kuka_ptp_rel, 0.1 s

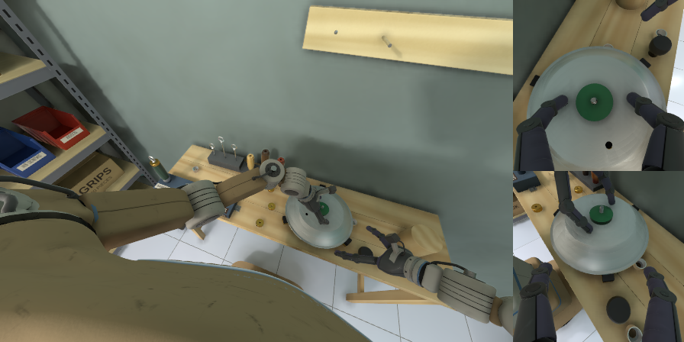R joints -2 51 -24 115 -41 -20 133, 342 -220 105, 44 55 -71, 78 -62 0, 126, tips 0 -75 146, 0 74 147. L joints 36 -10 -42 56 -43 -43 110, 429 -109 85, 23 -56 -80, -92 -38 0, 84, tips 0 48 146, 0 -52 147. Torso joints 580. Base. Head 21 53. Camera 86 24 681, 56 22 -80, 35 -94 0

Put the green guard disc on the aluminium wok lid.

R: SET_thumb({thumb_x 0.0, thumb_y 0.9, thumb_z 0.4})
L: GRIP(76.9)
L: SET_index({index_x 0.0, index_y 1.3, index_z 0.2})
